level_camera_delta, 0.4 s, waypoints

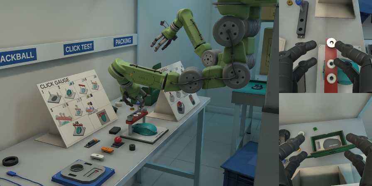R 116 197 1881, -57 74 35, 53 0 85, 74, tips 18 -45 146, 18 45 147, -18 45 147, -18 -45 147. L -7 418 1418, 31 75 59, 89 -1 -45, 32, tips 19 24 147, 18 -24 147, -18 -25 147, -18 24 146. Base. Camera 562, 0 25 97, 100 -1 0

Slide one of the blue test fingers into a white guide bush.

R499501501500500500501t500500500i500500500m500499500r500500500 L504494653499498497499t500500500i500500500m500500500r500500500 B500500500
